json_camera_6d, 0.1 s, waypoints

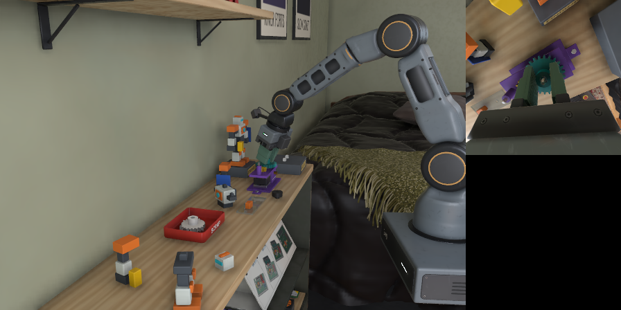R 99 6 1285, -29 83 47, 66 -18 73, 21. Camera 414, -2 -97 -25
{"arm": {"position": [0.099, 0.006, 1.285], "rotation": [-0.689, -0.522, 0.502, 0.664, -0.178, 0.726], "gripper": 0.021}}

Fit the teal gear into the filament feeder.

{"arm": {"position": [0.098, 0.011, 1.286], "rotation": [-0.689, -0.523, 0.501, 0.664, -0.178, 0.727], "gripper": 0.000}}
